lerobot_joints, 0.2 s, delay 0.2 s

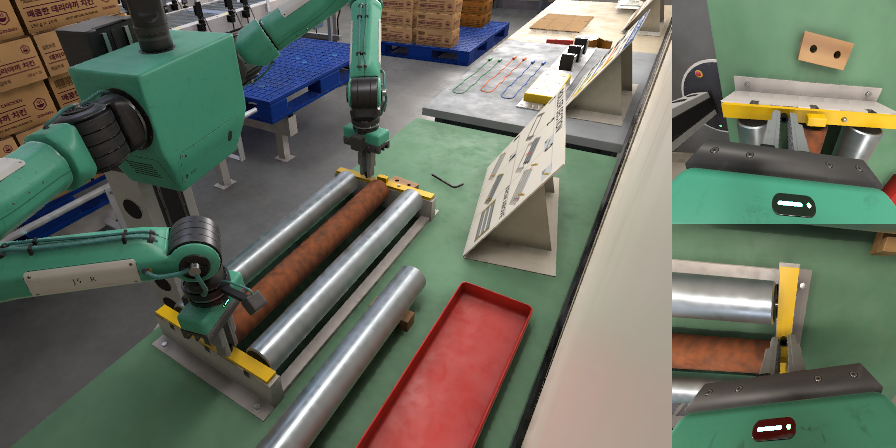R joints 98 80 -103 118 89 -85 -147, 463 -434 928, 0 1 -100, 7 -100 -1, 11. L joints -55 147 43 121 105 -55 145, 481 174 929, 0 1 -100, 96 -28 0, 12. Torso joints 603. Base. Camera 856 -779 1517, -36 72 -59, 91 41 -6
{"right_j1.pos": 98.1, "right_j2.pos": 80.5, "right_j3.pos": -102.7, "right_j4.pos": 118.0, "right_j5.pos": 89.0, "right_j6.pos": -84.9, "right_j7.pos": -146.8, "right_grip.pos": 10, "left_j1.pos": -55.2, "left_j2.pos": 146.9, "left_j3.pos": 43.5, "left_j4.pos": 121.0, "left_j5.pos": 104.5, "left_j6.pos": -55.2, "left_j7.pos": 145.4, "left_grip.pos": 11, "t1.pos": 602.7, "forward.pos": 0.0, "left.pos": 0.0, "turn_left.pos": 0.0}

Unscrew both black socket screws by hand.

{"right_j1.pos": 98.1, "right_j2.pos": 80.4, "right_j3.pos": -102.5, "right_j4.pos": 118.0, "right_j5.pos": 88.7, "right_j6.pos": -85.3, "right_j7.pos": -153.2, "right_grip.pos": 0, "left_j1.pos": -54.9, "left_j2.pos": 147.1, "left_j3.pos": 43.5, "left_j4.pos": 120.9, "left_j5.pos": 105.0, "left_j6.pos": -55.4, "left_j7.pos": 152.2, "left_grip.pos": 0, "t1.pos": 602.8, "forward.pos": 0.1, "left.pos": 0.0, "turn_left.pos": 0.0}
